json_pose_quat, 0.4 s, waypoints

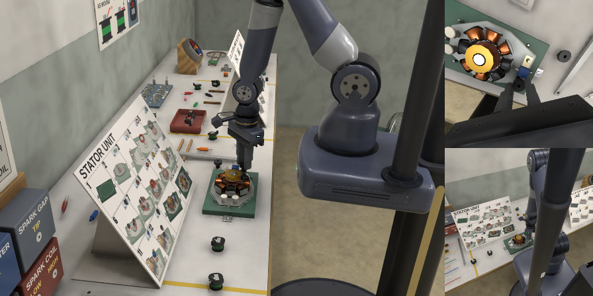R 328 -18 863, 0 0 -100, 72 -70 0, 25. Base. Camera 148 1086 1483, 19 -87 -46, -97 -22 2
{"arm": {"position": [0.328, -0.018, 0.863], "rotation": [0.001, 0.922, 0.388, 0.002], "gripper": 0.025}, "base": [0.000, 0.000, 0.000]}

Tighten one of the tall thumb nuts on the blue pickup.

{"arm": {"rotation": [-0.001, 0.971, 0.241, 0.003], "gripper": 0.040}}
